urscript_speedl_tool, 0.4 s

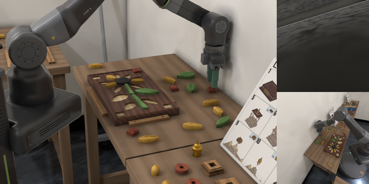R 281 635 1403, 2 100 1, 17 0 -99, 44. Camera 679, 0 44 90, 100 0 0

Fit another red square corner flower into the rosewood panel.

speedl(in_tool([0.000, 0.001, 0.042, 0.00, 0.00, 0.00]), a=5)
rq_move(204)
